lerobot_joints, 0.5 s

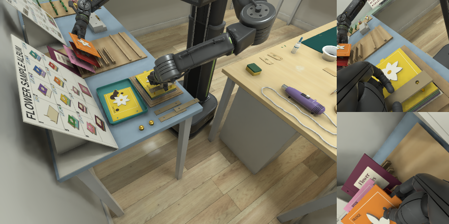R joints 18 58 -31 87 -65 33 -119, 561 -283 894, 30 95 -5, 68 -25 -69, 0, tips 13 36 104, 21 44 105, 6 44 106, -8 35 47, -19 35 42. L joints 71 53 -90 81 121 -71 -83, 469 232 851, -12 0 -99, 21 98 -2, 9, tips 15 -23 91, 15 -53 92, 6 -37 54, -8 -35 48, -18 -35 44. Torso joints 725. Base. Camera 845 656 1368, -45 -46 -77, -72 69 1
{"right_j1.pos": 18.4, "right_j2.pos": 58.0, "right_j3.pos": -30.8, "right_j4.pos": 86.6, "right_j5.pos": -65.1, "right_j6.pos": 33.2, "right_j7.pos": -119.2, "right_grip.pos": 0, "right_thumb_x.pos": 13.2, "right_thumb_y.pos": 36.3, "right_thumb_z.pos": 104.1, "right_index_x.pos": 20.6, "right_index_y.pos": 44.4, "right_index_z.pos": 104.6, "right_middle_x.pos": 5.6, "right_middle_y.pos": 43.7, "right_middle_z.pos": 105.5, "right_ring_x.pos": -8.2, "right_ring_y.pos": 35.2, "right_ring_z.pos": 47.2, "right_little_x.pos": -18.5, "right_little_y.pos": 35.5, "right_little_z.pos": 42.4, "left_j1.pos": 70.6, "left_j2.pos": 52.7, "left_j3.pos": -90.4, "left_j4.pos": 81.2, "left_j5.pos": 121.4, "left_j6.pos": -70.9, "left_j7.pos": -83.3, "left_grip.pos": 11, "left_thumb_x.pos": 15.3, "left_thumb_y.pos": -23.4, "left_thumb_z.pos": 90.6, "left_index_x.pos": 15.1, "left_index_y.pos": -53.4, "left_index_z.pos": 92.0, "left_middle_x.pos": 5.6, "left_middle_y.pos": -36.9, "left_middle_z.pos": 54.1, "left_ring_x.pos": -8.2, "left_ring_y.pos": -34.9, "left_ring_z.pos": 48.5, "left_little_x.pos": -17.8, "left_little_y.pos": -34.7, "left_little_z.pos": 44.0, "t1.pos": 725.3, "forward.pos": 0.0, "left.pos": 0.0, "turn_left.pos": 0.0}

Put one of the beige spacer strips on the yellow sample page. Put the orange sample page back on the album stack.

{"right_j1.pos": 18.4, "right_j2.pos": 58.0, "right_j3.pos": -30.8, "right_j4.pos": 86.7, "right_j5.pos": -65.1, "right_j6.pos": 33.2, "right_j7.pos": -119.2, "right_grip.pos": 0, "right_thumb_x.pos": 17.3, "right_thumb_y.pos": 70.1, "right_thumb_z.pos": 82.2, "right_index_x.pos": 15.7, "right_index_y.pos": 28.4, "right_index_z.pos": 96.0, "right_middle_x.pos": 3.7, "right_middle_y.pos": 26.1, "right_middle_z.pos": 93.4, "right_ring_x.pos": -8.2, "right_ring_y.pos": 35.3, "right_ring_z.pos": 47.1, "right_little_x.pos": -18.2, "right_little_y.pos": 35.5, "right_little_z.pos": 42.3, "left_j1.pos": 70.2, "left_j2.pos": 52.5, "left_j3.pos": -90.5, "left_j4.pos": 80.8, "left_j5.pos": 121.3, "left_j6.pos": -70.7, "left_j7.pos": -83.6, "left_grip.pos": 0, "left_thumb_x.pos": 14.3, "left_thumb_y.pos": -26.4, "left_thumb_z.pos": 89.6, "left_index_x.pos": 16.1, "left_index_y.pos": -47.4, "left_index_z.pos": 90.0, "left_middle_x.pos": 5.5, "left_middle_y.pos": -37.0, "left_middle_z.pos": 54.0, "left_ring_x.pos": -8.3, "left_ring_y.pos": -35.1, "left_ring_z.pos": 48.2, "left_little_x.pos": -17.4, "left_little_y.pos": -34.7, "left_little_z.pos": 44.0, "t1.pos": 725.3, "forward.pos": 0.1, "left.pos": 0.0, "turn_left.pos": 0.0}
